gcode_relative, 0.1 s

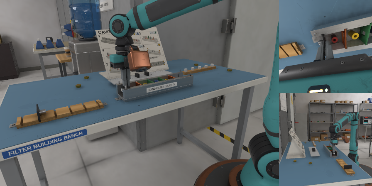R 317 508 63, -1 0 -100, 34 -94 -1, 4. Camera -412 554 295, 93 -13 -36, -15 -99 -4

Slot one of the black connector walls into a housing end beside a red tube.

G91 G1 X0.0 Y0.0 Z-2.2 A0.0 B0.0 C0.0 S0.0
